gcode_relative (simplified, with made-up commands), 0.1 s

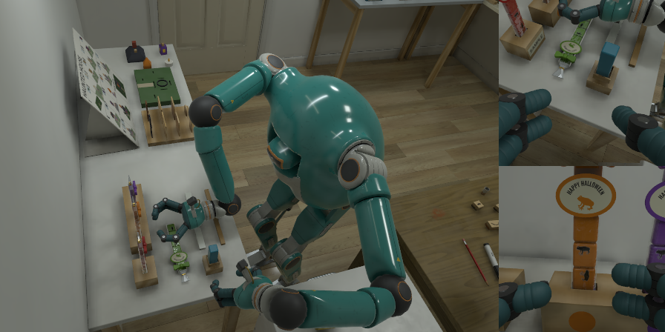R 589 9 74, 99 -16 -5, -15 -98 8, 42, tips 0 -30 129, 12 29 131, -12 29 131. L 504 300 172, 9 -70 -71, -99 -13 0, 47, tips 0 33 145, 12 -32 147, -12 -32 146. Base. Camera 759 628 1040, -42 -53 -74, -85 51 11

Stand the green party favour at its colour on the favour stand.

T1 G91 G1 X-2.9 Y1.7 Z-1.0 A-2.4 B3.9 C3.0 S42.0
T2 G91 G1 X0.0 Y0.0 Z0.0 A0.0 B0.0 C0.0 S47.5
